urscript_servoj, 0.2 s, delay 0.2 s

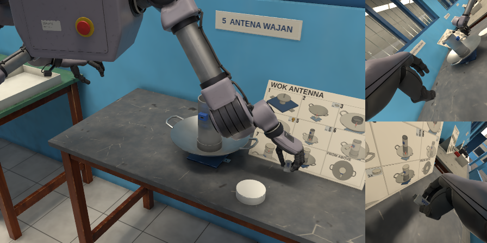R joints -26 32 88 -8 -67 107, 231 -578 853, 0 0 -100, 0 -100 0, 17, tips 15 31 124, 22 64 125, 5 63 125, -12 61 122, -30 58 110. L joints -24 32 134 76 -51 -62, 356 172 1069, 39 -39 -84, -27 82 -50, 49, tips 15 -15 124, 23 -79 125, 5 -79 125, -14 -79 122, -35 -80 109. Torso joints 634. Base. Camera -924 -493 1642, 85 21 -49, 23 -97 -2
servoj([-0.4564, 0.5532, 1.5342, -0.1425, -1.1738, 1.8628]) # right
rq_move(209) # right
set_thumb([0.015, 0.031, 0.124]) # right
set_index([0.022, 0.064, 0.125]) # right
set_middle([0.005, 0.063, 0.125]) # right
set_ring([-0.012, 0.061, 0.122]) # right
set_little([-0.030, 0.058, 0.110]) # right
servoj([-0.4144, 0.5569, 2.3350, 1.3308, -0.8935, -1.0815]) # left
rq_move(124) # left
set_thumb([0.015, -0.015, 0.124]) # left
set_index([0.023, -0.079, 0.125]) # left
set_middle([0.005, -0.079, 0.125]) # left
set_ring([-0.014, -0.079, 0.122]) # left
set_little([-0.035, -0.080, 0.109]) # left
set_torso([0.634])
set_base([0.000, 0.000, 0.0000])

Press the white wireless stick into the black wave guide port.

servoj([-0.4608, 0.5476, 1.5372, -0.1454, -1.1743, 1.8620]) # right
rq_move(248) # right
set_thumb([0.022, 0.077, 0.096]) # right
set_index([0.020, 0.036, 0.112]) # right
set_middle([0.005, 0.048, 0.118]) # right
set_ring([-0.011, 0.052, 0.119]) # right
set_little([-0.031, 0.059, 0.110]) # right
servoj([-0.4238, 0.5757, 2.3380, 1.3382, -0.8782, -1.0804]) # left
rq_move(122) # left
set_thumb([0.015, -0.014, 0.124]) # left
set_ring([-0.014, -0.080, 0.122]) # left
set_base([-0.004, 0.005, -0.0064])
